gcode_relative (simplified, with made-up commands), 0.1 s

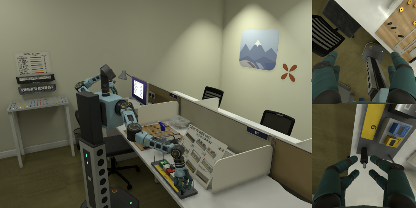R 2 -811 819, -3 -25 -97, 100 -9 0, 26, tips 18 -21 132, 19 21 131, -19 19 131, -19 -19 131. L 309 321 1127, 0 1 -100, 34 -94 -1, 112, tips 19 66 131, 19 -66 131, -19 -66 131, -19 66 131. Base. Camera -924 -1514 1672, 68 68 -28, 70 -71 -2

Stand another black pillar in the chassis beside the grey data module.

T1 G91 G1 X-0.1 Y0.1 Z1.1 A0.0 B0.0 C0.0 S25.5
